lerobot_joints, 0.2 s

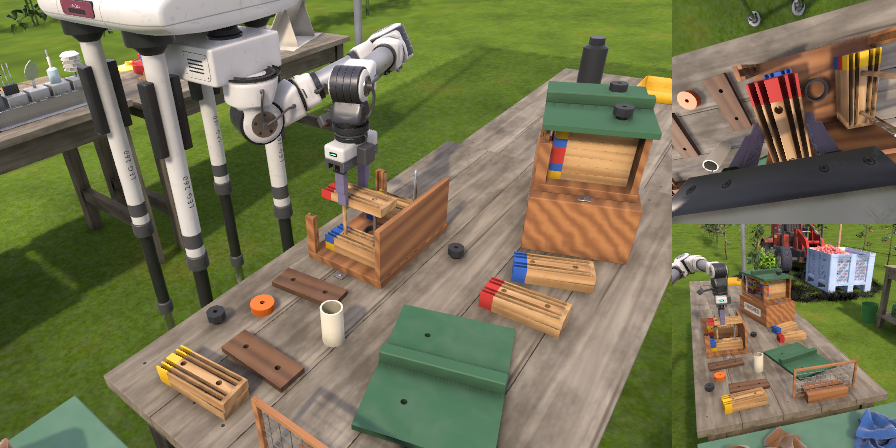R joints -65 107 71 135 65 91 107, 549 -39 163, 0 0 -100, 0 100 0, 55. Torso joints 570. Base. Camera 1127 -766 672, -55 64 -53, 77 63 -5
{"j1.pos": -65.3, "j2.pos": 106.9, "j3.pos": 70.9, "j4.pos": 135.2, "j5.pos": 64.7, "j6.pos": 90.7, "j7.pos": 107.1, "grip.pos": 50, "t1.pos": 570.0, "forward.pos": 0.0, "left.pos": 0.0, "turn_left.pos": 0.0}

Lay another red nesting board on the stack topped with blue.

{"j1.pos": -65.0, "j2.pos": 105.1, "j3.pos": 75.5, "j4.pos": 137.3, "j5.pos": 69.3, "j6.pos": 88.3, "j7.pos": 106.1, "grip.pos": 40, "t1.pos": 570.0, "forward.pos": 0.0, "left.pos": 0.1, "turn_left.pos": 0.0}
